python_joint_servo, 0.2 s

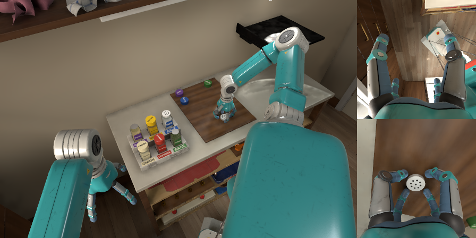R joints 25 111 -61 123 -92 47 -93, 259 -517 780, 0 -1 -100, 48 -88 1, 50, tips 0 -32 123, 31 0 123, 0 32 123, -32 0 123. L joints 112 50 -76 92 -65 97 -22, 444 127 1088, 0 0 -100, 0 -100 0, 126, tips 0 73 123, 73 0 123, 0 -73 123, -73 0 123. Torso joints 379. Base. Camera 153 285 1659, 28 -60 -75, -93 -36 -5
right.servo_j([0.436, 1.944, -1.070, 2.151, -1.607, 0.817, -1.615])
right.gripper.move(0.050)
right.move_thumb(0.000, -0.032, 0.123)
right.move_index(0.031, 0.000, 0.123)
right.move_middle(0.000, 0.032, 0.123)
right.move_ring(-0.032, 0.000, 0.123)
left.servo_j([1.954, 0.871, -1.334, 1.611, -1.126, 1.688, -0.385])
left.gripper.move(0.126)
left.move_thumb(0.000, 0.073, 0.123)
left.move_index(0.073, 0.000, 0.123)
left.move_middle(0.000, -0.073, 0.123)
left.move_ring(-0.073, 0.000, 0.123)
torso.move(0.379)
base.move(0.000, 0.000, 0.000)

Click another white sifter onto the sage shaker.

right.servo_j([0.435, 1.941, -1.071, 2.149, -1.608, 0.819, -1.615])
right.gripper.move(0.042)
right.move_thumb(0.000, -0.028, 0.123)
right.move_index(0.028, 0.000, 0.123)
right.move_middle(0.000, 0.028, 0.123)
right.move_ring(-0.028, 0.000, 0.123)
left.servo_j([1.954, 0.869, -1.334, 1.609, -1.126, 1.688, -0.385])
